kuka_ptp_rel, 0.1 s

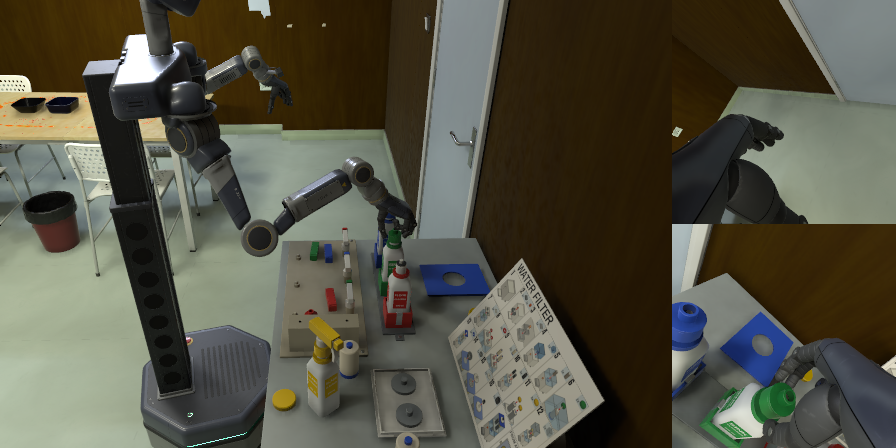R joints 47 42 -52 85 24 -75 15, 587 -304 200, 0 -1 -100, 99 -11 0, 43, tips 14 18 124, 24 76 125, 7 76 126, -10 40 65, -22 40 58. L joints 94 65 -69 107 46 -86 37, 412 500 313, 0 0 -100, -79 -62 0, 96, tips 15 12 123, 21 -106 124, 4 -106 125, -13 -107 122, -28 -104 102. Torso joints 667. Base. Camera 104 -1419 986, 23 82 -53, 96 -27 0

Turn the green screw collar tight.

R: PTP_REL {A1 0.87, A2 1.68, A3 -0.06, A4 -2.64, A5 7.33, A6 0.43, A7 -9.86}
R: GRIP(33.1)
R: SET_thumb({thumb_x 0.5, thumb_y 2.4, thumb_z 0.0})
R: SET_index({index_x 0.0, index_y -2.5, index_z 0.0})
R: SET_middle({middle_x 0.0, middle_y -3.0, middle_z 0.0})
L: PTP_REL {A1 0.04, A2 -0.08, A3 -0.07, A4 -0.01, A5 -0.07, A6 0.07, A7 -0.03}
